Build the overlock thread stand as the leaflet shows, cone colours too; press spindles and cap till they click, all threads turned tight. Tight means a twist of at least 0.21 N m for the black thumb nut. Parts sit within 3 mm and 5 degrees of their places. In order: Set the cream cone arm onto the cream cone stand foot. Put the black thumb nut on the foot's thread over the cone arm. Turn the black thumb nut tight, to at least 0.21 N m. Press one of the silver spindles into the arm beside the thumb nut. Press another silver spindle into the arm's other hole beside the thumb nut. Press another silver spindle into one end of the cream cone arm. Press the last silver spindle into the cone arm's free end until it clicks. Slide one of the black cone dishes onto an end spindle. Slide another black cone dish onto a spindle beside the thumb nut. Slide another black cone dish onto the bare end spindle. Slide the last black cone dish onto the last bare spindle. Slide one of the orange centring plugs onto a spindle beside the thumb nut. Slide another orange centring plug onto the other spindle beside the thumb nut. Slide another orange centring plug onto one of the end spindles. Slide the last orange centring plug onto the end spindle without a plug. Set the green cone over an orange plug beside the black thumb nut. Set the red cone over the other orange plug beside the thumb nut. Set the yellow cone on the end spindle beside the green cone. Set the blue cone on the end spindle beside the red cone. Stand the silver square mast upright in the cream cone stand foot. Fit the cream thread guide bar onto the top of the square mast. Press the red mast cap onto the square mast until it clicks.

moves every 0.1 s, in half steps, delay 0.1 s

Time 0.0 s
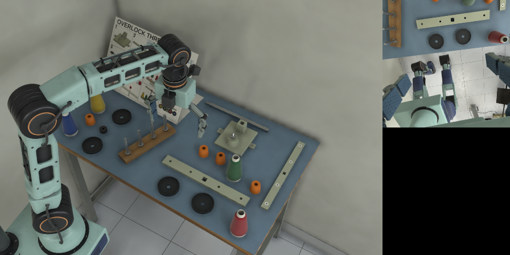C549 R478740461501600501591500458138e405671411

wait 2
Re500494500
R500502500e500486500
Re500480500
Re500476500
Re500470500
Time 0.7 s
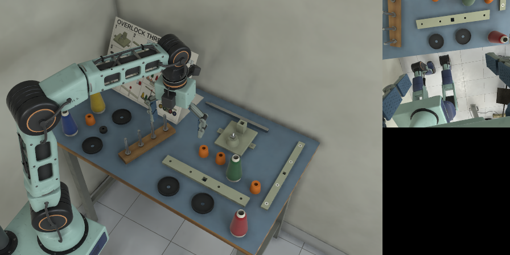C549 R478741461501600501591500458138e405667411

Re503466500
Re503464500
Re503462500
Re504460502
Re506458503
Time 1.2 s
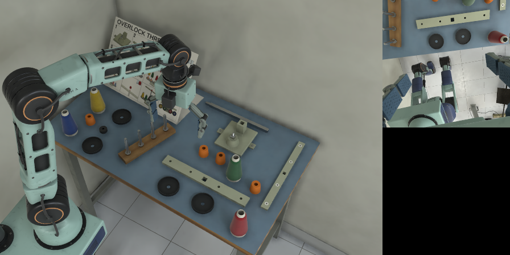C549 R478740461501600501591500457138e406657412

Re506460503
Re507460502
R499500499e507460502
Re508462503
Re508466503
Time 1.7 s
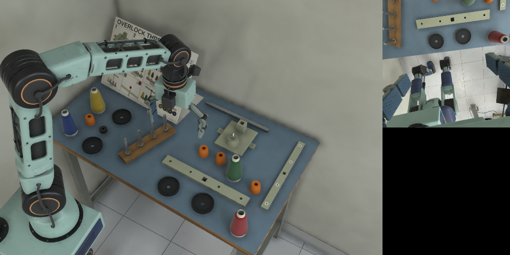C549 R478741461501600501591500458138e408646413

Re508472503
Re506478503
R500498500e504484502
Re503488500
hold
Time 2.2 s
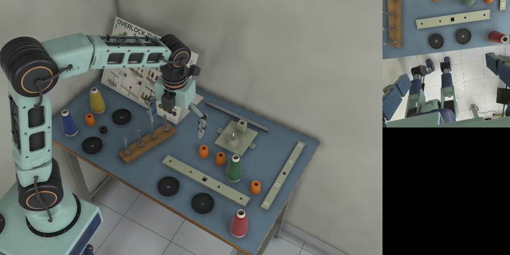C549 R478741461501600501591500458138e410641413

hold
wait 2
B501499499
B506494494
B513486486
B521478478
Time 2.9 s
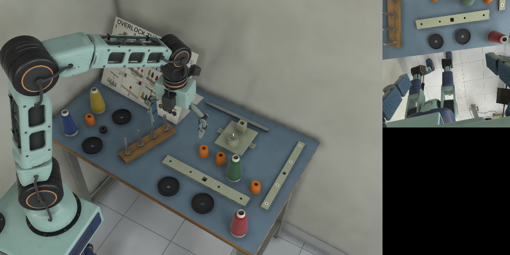C549 R480740461501600501590499456138e414641414

B526473473
B529469469
B529469469
B526472472
B521478478
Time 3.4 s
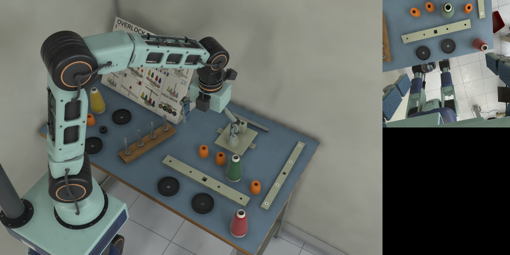C549 R507740457501600501585500447138e436641417

B514486485
hold
hold
hold
hold
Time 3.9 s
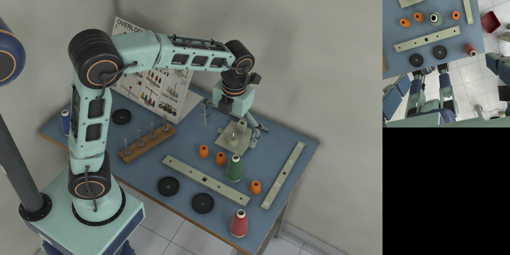C549 R515740455501600501583500444138e441641418

hold
hold
hold
R496522507500512500460
R491550514500528500460
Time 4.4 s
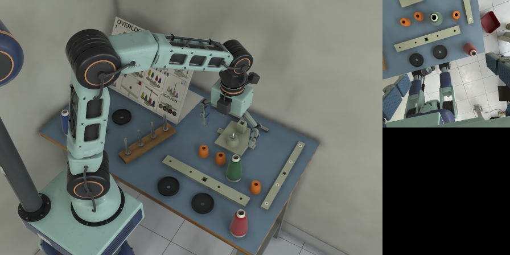C549 R515742455501600501581500441136e441641418

R485582522500548500460
R479604528500562500460
R475622532500570500460
R475624535500572500461
R475626535500574500500
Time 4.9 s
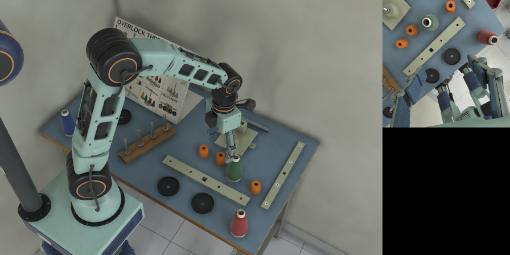C549 R509771463500600500537500407070e453645425

R475626535499574499500
R475628535499574499500
R475624535501574499500
R475618532501572499500
R478606529501564499500
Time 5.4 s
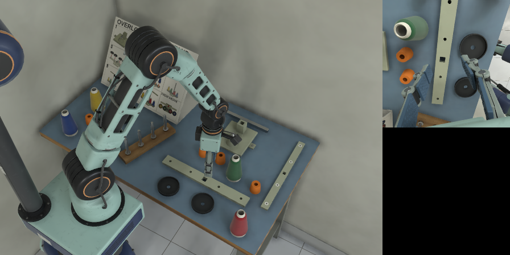C549 R503805472499600499469499405060e469659446

R485582522501548499500
R491554514501532499500
R496526507501516499500
hold
R500498500500500500500
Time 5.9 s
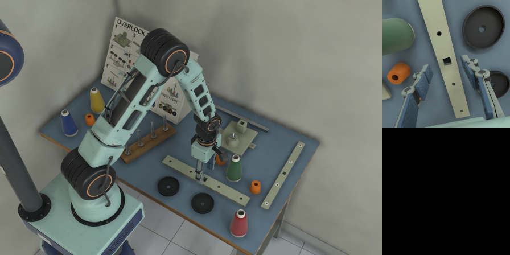C549 R500818476500600500445500416060e473667455

R500498500
R500502500
R499520499
R497536497
R497540497
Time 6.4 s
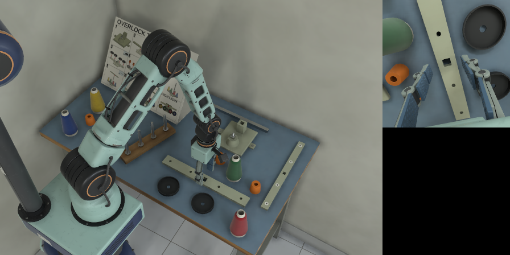C549 R500822475500600500445500416060e475670457

R499528499500500500468
R500516500
hold
hold
hold
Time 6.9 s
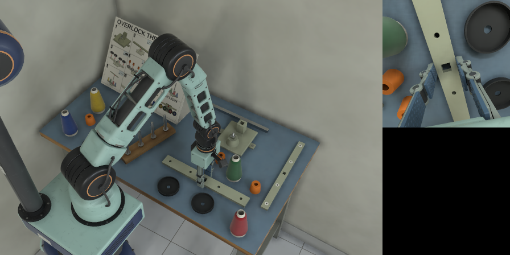C549 R500826475500600500445500416039e477673458

hold
R500494500
R501474501
R503448503
R508414506
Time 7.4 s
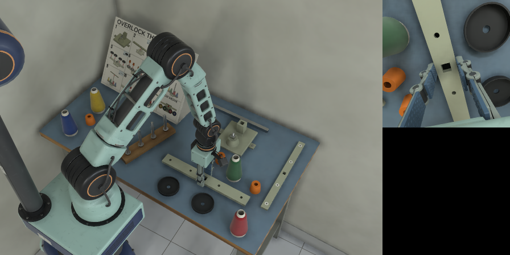C549 R500821476500600500445500416039e474669456

R514388512e448432456
R525374523e445434453
R534382534e453454464
R551408551e478482488
R564446566e509512516
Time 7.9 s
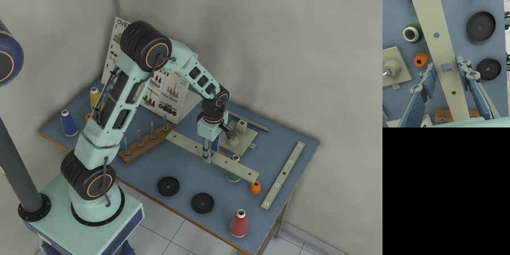C549 R508791483499600500445500416039e462656447

R577494579e538544541
R582532585501502499500e555570556
R577556579e558582556
R567562569e552584550
R548554548e538568535
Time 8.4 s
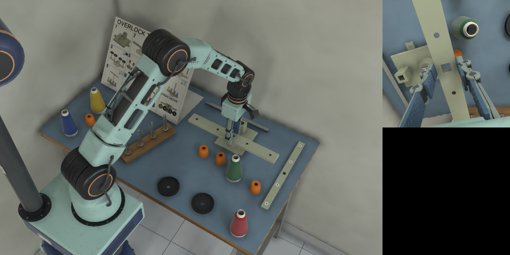C549 R528799504499600499445499417039e476674461

R531538531e523544522
R515516513e511520509
Re503504503
hold
hold
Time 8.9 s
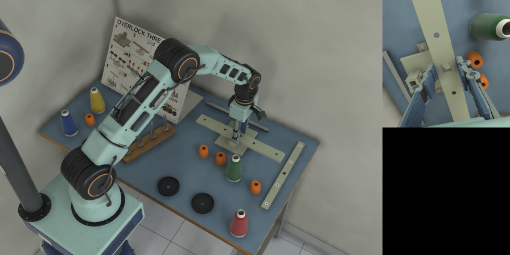C549 R532805508500600500445500417039e479680464

R500498500
R500498500
R495500510
R488504531
R481510545
R480514546500498500500
